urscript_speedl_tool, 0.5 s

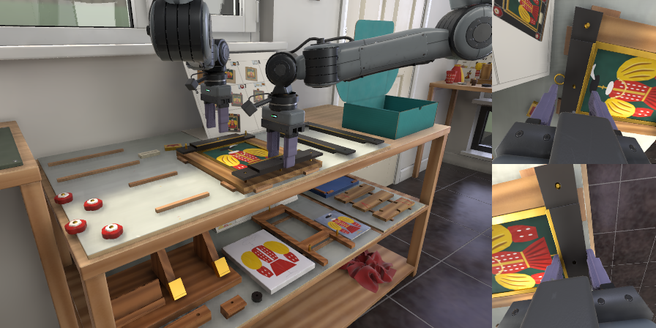R 82 269 724, 0 100 0, 62 0 -79, 44. L -88 244 943, 0 100 0, 61 0 -79, 57. Base. Camera 326, 0 36 93, 100 1 0

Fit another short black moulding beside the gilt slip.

speedl(in_tool([0.000, 0.001, 0.033, 0.00, 0.00, 0.00]), a=5) # right
rq_move(171) # right
speedl(in_tool([0.000, 0.000, 0.000, 0.00, 0.00, 0.00]), a=5) # left
rq_move(101) # left
set_base([0.000, 0.000, 0.000])
